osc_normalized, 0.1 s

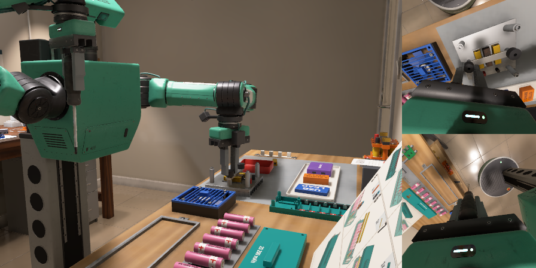R 333 -327 304, -1 0 -100, -95 32 1, 29. L 539 18 65, 0 0 -100, 44 90 0, 24. Base. Camera 877 -852 309, -43 89 -15, 90 44 -1

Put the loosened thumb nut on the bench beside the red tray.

[0.000, 0.000, 0.000, 0.000, 0.000, 0.000, 1.00, 0.000, 0.000, 0.000, 0.000, 0.000, 0.360, 1.00, 0.000, 0.000, 0.000]
